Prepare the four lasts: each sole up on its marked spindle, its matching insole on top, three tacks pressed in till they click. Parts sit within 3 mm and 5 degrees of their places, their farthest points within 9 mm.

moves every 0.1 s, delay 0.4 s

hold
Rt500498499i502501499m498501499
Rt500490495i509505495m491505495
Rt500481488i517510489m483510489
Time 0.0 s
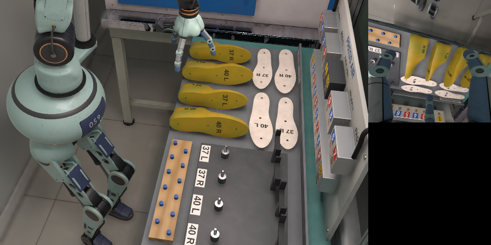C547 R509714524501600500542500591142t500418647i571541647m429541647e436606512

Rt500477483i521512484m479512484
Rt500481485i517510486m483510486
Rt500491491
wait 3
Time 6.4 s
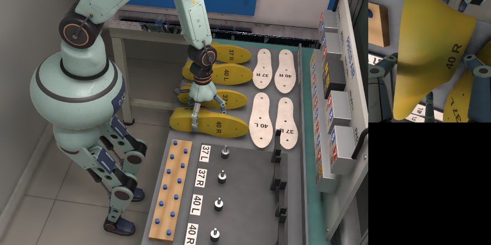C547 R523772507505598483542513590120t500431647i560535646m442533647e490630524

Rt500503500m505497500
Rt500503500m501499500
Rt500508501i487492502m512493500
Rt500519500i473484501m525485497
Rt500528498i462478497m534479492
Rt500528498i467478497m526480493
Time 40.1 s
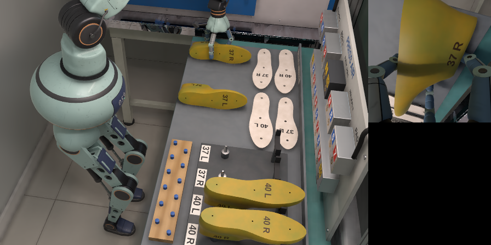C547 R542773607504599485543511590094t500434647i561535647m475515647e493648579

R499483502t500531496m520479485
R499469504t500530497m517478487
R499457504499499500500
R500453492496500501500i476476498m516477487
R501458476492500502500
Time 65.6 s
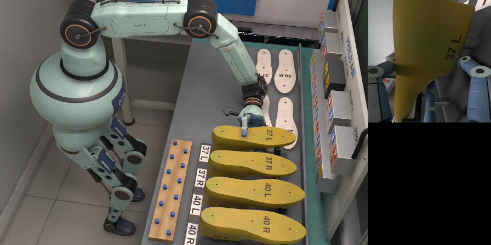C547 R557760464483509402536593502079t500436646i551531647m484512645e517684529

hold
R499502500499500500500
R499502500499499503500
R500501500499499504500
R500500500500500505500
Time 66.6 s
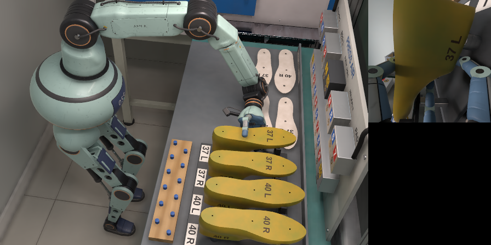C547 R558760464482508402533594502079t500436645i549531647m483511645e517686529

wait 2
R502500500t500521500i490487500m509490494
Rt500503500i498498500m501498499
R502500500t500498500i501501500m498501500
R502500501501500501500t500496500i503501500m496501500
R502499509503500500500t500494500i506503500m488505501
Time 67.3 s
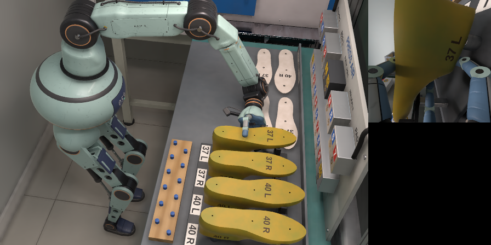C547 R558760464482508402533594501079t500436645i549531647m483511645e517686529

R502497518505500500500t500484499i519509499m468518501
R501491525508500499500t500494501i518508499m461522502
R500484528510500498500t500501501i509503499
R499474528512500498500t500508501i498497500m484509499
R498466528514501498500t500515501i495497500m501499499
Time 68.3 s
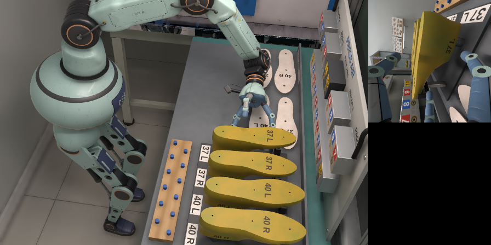C547 R558749480483529406536591522125t500431647i565538647m442534647e513665537

R506495511512518475500t500503500
R506497510512519474500t500501500i498499500m502499500
R505499511513521474500t500508500i490494500m512493500
R505501511513523475500t500503500i496498500m503498500
R506503511513524478500t500509500i490494500m509495500
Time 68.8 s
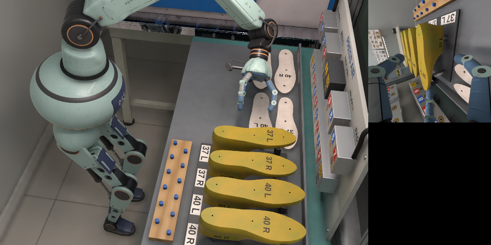C547 R559739490481557420564569534110t500435647i555532647m447531647e505647538

R506506511513525480500t500498500i505503500m494504500
R506508510514527482500
R506509510514527483500
R506510510514528484500
R505512511514529486500
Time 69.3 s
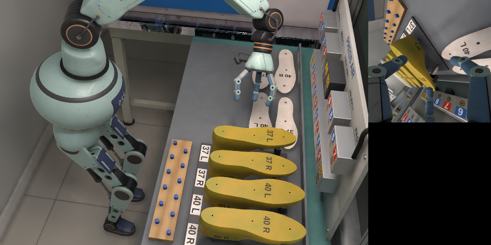C547 R562739497486581443596524511094t500442647i547527647m454527647e500640534

R505514511513530487500
R506517511511531489500
R506519512511532491500
R506521512511531493500
R505521511510530494500
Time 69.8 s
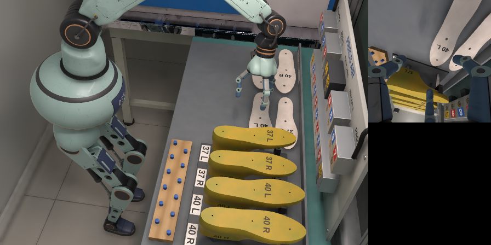C547 R566745504492596472592496461105t500439647i552530647m448531647e499639528

R504521510507527496500
R503522508505522497500
R503522506503515498500
R502520505501510499500
R501512503500506499500
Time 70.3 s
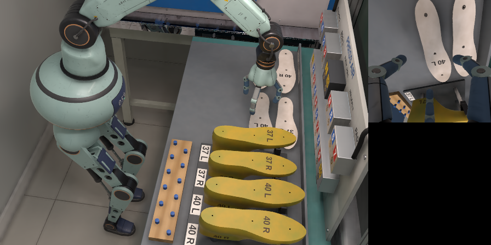C547 R570756511498600494553496415105t500439647i553530647m448531647e501643525

R500504501
hold
hold
hold
R500509500501500501500t500498500i502501500m498501500
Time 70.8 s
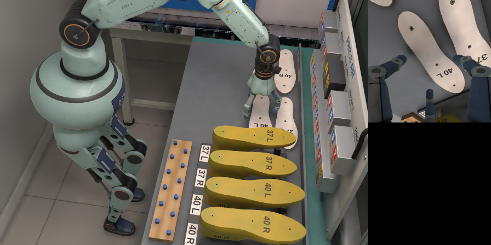C547 R571766514501600499528499404105t500439647i553530647m448531647e505648524

R500517500
R501520500
R501517500
R501513500
R501508500
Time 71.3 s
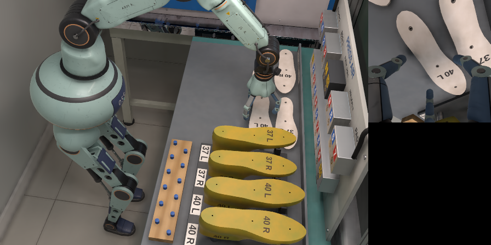C547 R571769514500600500528500404107t500438647i553531647m447531647e505649524

R500505500
R500502500
hold
Rt500506500i496498500m503498500
hold
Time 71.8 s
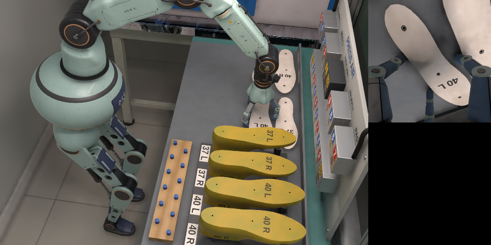C547 R571776514500600500528500404109t500438647i554531647m446532647e508655524

hold
Ri496498500m504498500
Ri496498500m504498500
Ri496498500m504498500
Rt500496500i496498500m504497500
Rt500501500i495497500m505497500
Rt500506500i490494500m509494500
Rt500511500i487492500m513493500
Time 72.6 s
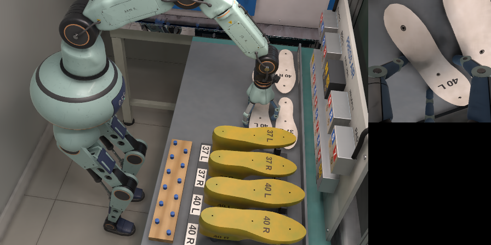C547 R571776514500600500528500404100t500443647i551530646m449530647e508655524

Rt500510499i488493499m512493499
Rt500504500i493496500m506497500
Rt500499500i495498500m503499500
Rt500498500i497498500m501502500
Rt500498500i498499500m500502500
Rt500498500i498499500m499502500
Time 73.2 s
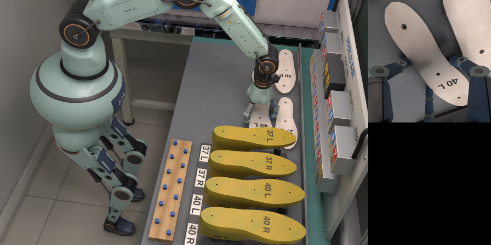C547 R571776514500600500528500404085t500451647i546526646m456524646e508655524

Rt500498500i499500500m499502500
Ri497499500m501501500
Rt500501500i496498500m503500500
Rt500502500i495497500m504500500
Rt500505500i493496500m506499500
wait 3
R500494500
R500486500
R499481501500497500500
R498479502500493500500
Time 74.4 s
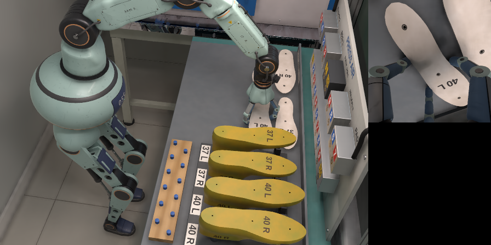C547 R571776514500600500528500404087t500450647i546526646m455524646e508655524

R497477503500488500500
R496475504500484500500
R494474504500482501500
R494474504500482501500
R494474501500482500500
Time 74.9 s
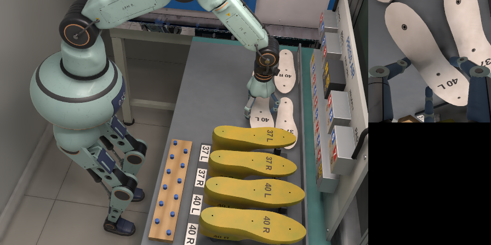C547 R571768515501600500535500406086t500450647i546526646m456524646e506650524

R494475498500482500500
R494476495500482501500
R493476493500482501500
R493476490500482500500
R493476488500482500500
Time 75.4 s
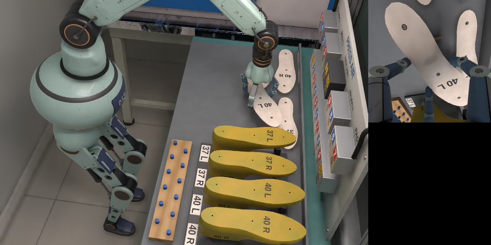C547 R568753516501600500564500423086t500450647i546526646m456524646e499640526

R493477484500482500500
R492480480500482501500
R493482473500482501500
R493485465500482500500
R494490457500484500500
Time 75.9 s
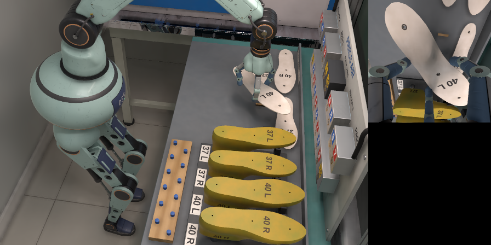C547 R564741512500600500585500447086t500450647i546526646m456524646e492632525

R494496451500486500500
R495499447499487500500
R496500448499487500500
R495500448500487500500
R495501448500488500500
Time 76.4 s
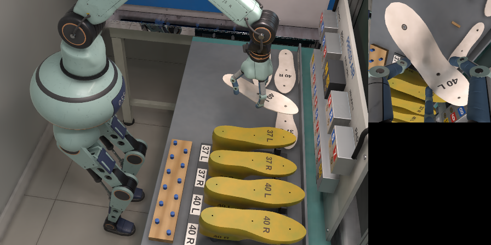C547 R560732493500600500598500480086t500450647i546526646m456524646e488628518

R495500447499488500500
R496500448499487500500
R496500447499487500500
R495501448499488500500
R495501454499490500500
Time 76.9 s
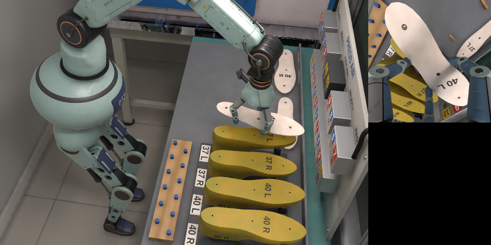C547 R557732464500600500600500504086t500450647i546526646m456524646e488634505

R496501461500492500500
R497502471500495500500
R497503478
R499502488
hold
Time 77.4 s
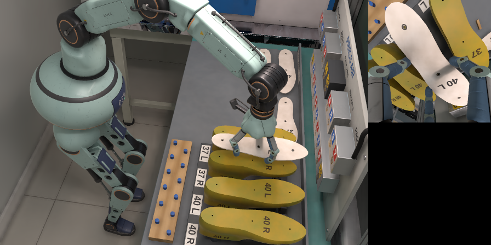C547 R554732437499600499597501526086t500450647i546526646m456524646e489645491

hold
R500500501
hold
hold
hold
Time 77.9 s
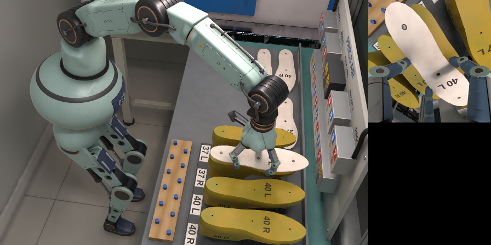C547 R553733429499600499596501529086t500450647i546526646m456524646e490651485

R498503491
R496507480
R495510470500500499500
R495511467
R495512470
R496513476
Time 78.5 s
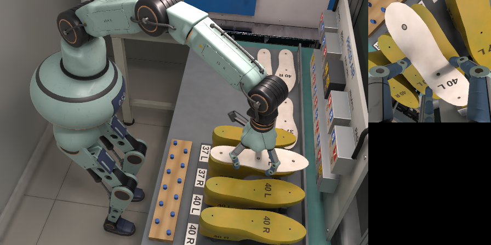C547 R552734428499600499596501529086t500450647i546526646m456524646e490652484

R497513485
R499512493
R500510498
R500508500
R500505500
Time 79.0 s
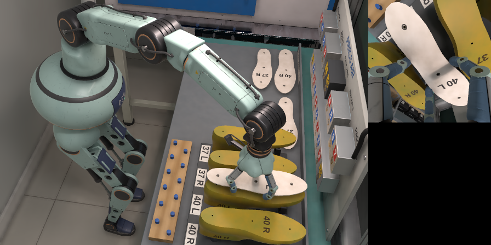C547 R550739413500600499596500529086t500450647i546526646m456524646e489668474

hold
hold
hold
Rt500499500i496498500m501501500
Rt500494500i501501500m496504500
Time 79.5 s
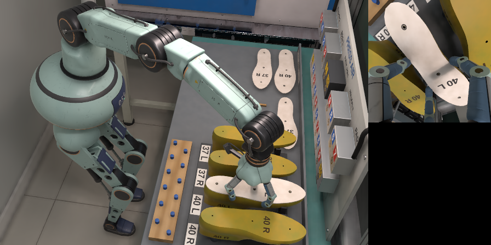C547 R549744410500600499596500529086t500450647i546526646m456524646e490671473

Rt500491500i504503500m493506500
Rt500492500i505504500m493506500
hold
Rm498501500
hold
R500498500i499500500
R500491500
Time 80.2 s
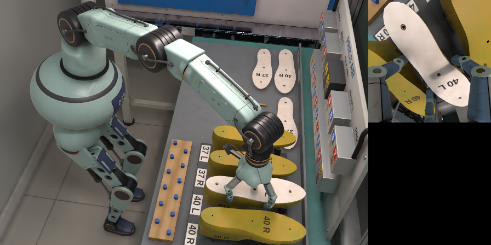C547 R549745410500600499596500529101t500441647i551529646m450529647e490671473

R500484501
R501478506
R503476514501501500500t500497500i503501500m498502500
R505482529501505500500
R507492542500510500500m498501500
R509497550500514500500
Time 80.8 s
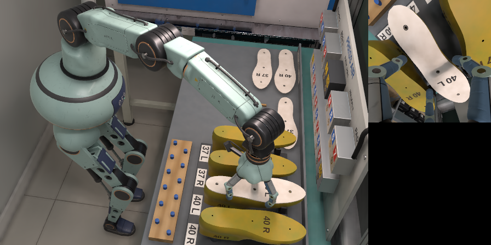C547 R549741410500600499596500529103t500441647i551530646m449530646e489670473

R509500552500515500500
R509501552500515500500
R509501551501515500500
R509501551501515500500
R509502551501514500500
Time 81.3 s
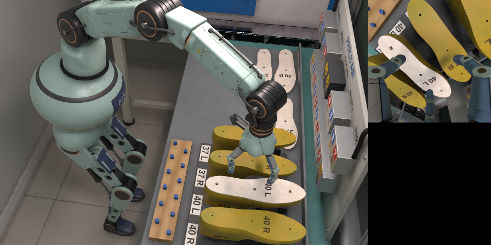C547 R553734428501600499599499516108t500438647i554531646m447531647e489652484

R510501551501514500500
R510501551500515500500
R509502551500515501500
R509502552501515500500
R509503550501514500500
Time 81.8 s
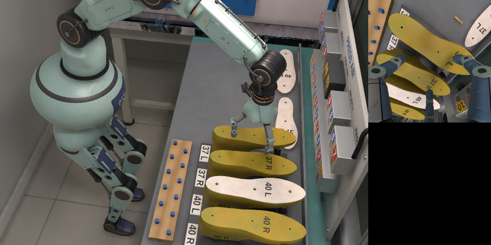C547 R558735456501600499599499487108t500438647i554531646m447531647e490639499

R509504551501514500500
R509506551501514500500
R509507551500513500500
R509508551500512500500
R508510550501512500500
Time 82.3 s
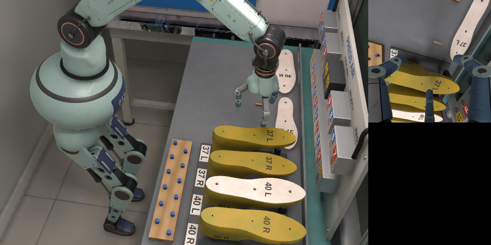C547 R563736484501600499592499460108t500438647i554531646m447531647e491634513

R508511549501512500500
R509511550500512499500
R509511550500511499500
R508512550501511500500
R508512550501511500500
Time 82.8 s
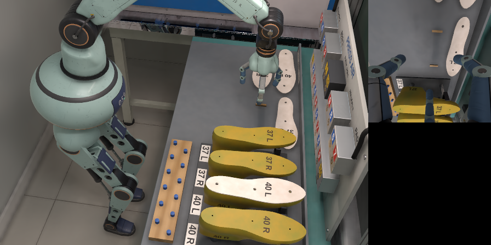C547 R568740512500600499579499439108t500438647i554531646m447531647e494634525

R508512550501512500500
R508511550500512500500
R508512550500511500500
R509512550501511499500
R509512550501512499500
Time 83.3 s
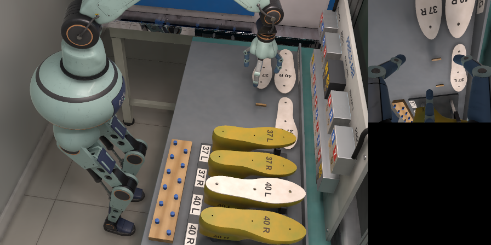C547 R573746540501600500564499423108t500438647i554531646m447531647e499639537

R509512551500512500500
R509513550500511500500
R509518543501511499500
R510523533501510499500
R509524518500507499500
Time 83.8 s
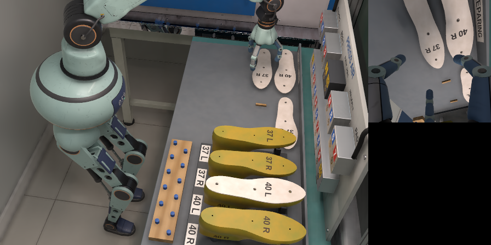C547 R578753567501600500545499411108t500438647i554531646m447531647e504648550

R507521505500504500500
R504512500501502500500
hold
hold
R499500499
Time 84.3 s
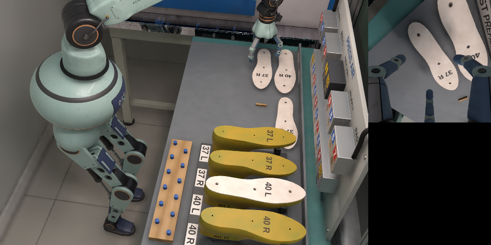C547 R583763587501600499528499404108t500438647i554531646m447531647e509663562

hold
hold
hold
R500508500
R500517500500501500500
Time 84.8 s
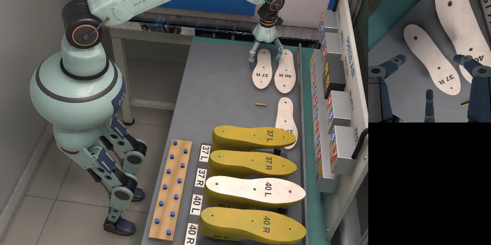C547 R584766587501600500526500403108t500438647i554531646m447531647e510666562

R500520500
R500518500
R500514500
R501509500
R501504500
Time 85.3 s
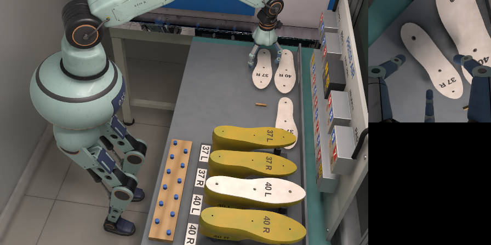C547 R584771587501600500525500403108t500438647i554531646m447531647e510668562

hold
Rt500508500i494497500m505497500
Rt500514500i489494500m511494500
Ri489494500
Ri491495500m511494500
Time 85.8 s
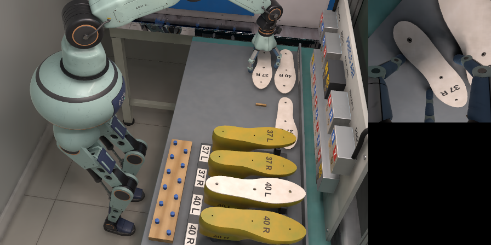C547 R584776587501600500525500403108t500438647i554531646m447531647e512673562

Ri499500500m505497500
Rt500503499m505497500
hold
Rt500503500
Rt500501500i497498500m502499500
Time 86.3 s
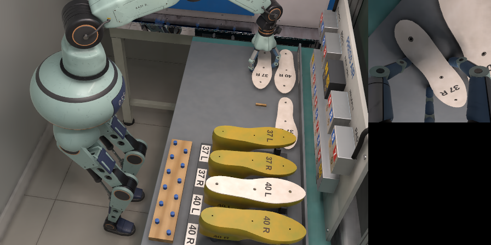C547 R584776587501600500525500403085t500451647i544526646m455526646e512673562

Rt500504500i493495500m507496500
Rt500508499i488493499m512494499
Rt500509499i487492499m513493499
Rt500510498i486491498m512494498
Rt500507499i488492499m507498499
Rt500503500i490494499m503501500
Rt500501500i492495499m500503500
Rt500500501i494495500m499504501
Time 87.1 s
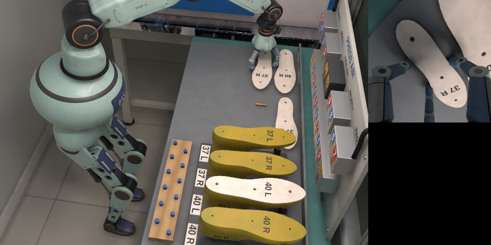C547 R584776587501600500525500403076t500457646i544526646m462520646e512673562

Rt500499500i495496500m499504501
Ri496496500m499504501
Rt500502500i492495500m502502500
Rt500503500i491494500
Rm503502500
Ri491494499
hold
